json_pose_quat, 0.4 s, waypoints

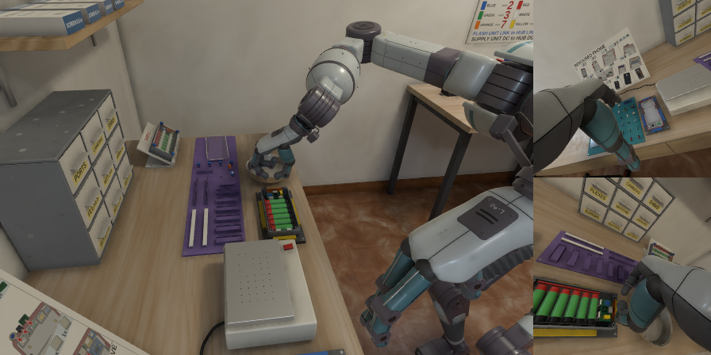R 658 -399 79, 0 -1 -100, 86 -51 0, 3, tips 24 42 137, 26 77 141, 9 54 92. L 665 189 271, 0 0 -100, -100 0 0, 119, tips 22 14 152, 30 -130 154, 6 -130 154. Base. Camera 925 360 621, -26 -79 -56, -95 31 0
{"right": {"position": [0.658, -0.399, 0.079], "rotation": [0.003, 0.870, 0.493, -0.002], "gripper": 0.003, "thumb": [0.024, 0.042, 0.137], "index": [0.026, 0.077, 0.141], "middle": [0.009, 0.054, 0.092]}, "left": {"position": [0.665, 0.189, 0.271], "rotation": [0.000, 0.707, -0.707, 0.000], "gripper": 0.119, "thumb": [0.022, 0.014, 0.152], "index": [0.030, -0.130, 0.154], "middle": [0.006, -0.130, 0.154]}, "base": [0.000, 0.000, 0.000]}

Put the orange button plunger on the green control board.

{"right": {"gripper": 0.082, "thumb": [0.022, -0.012, 0.153], "index": [0.021, 0.128, 0.153], "middle": [0.009, 0.054, 0.093]}}
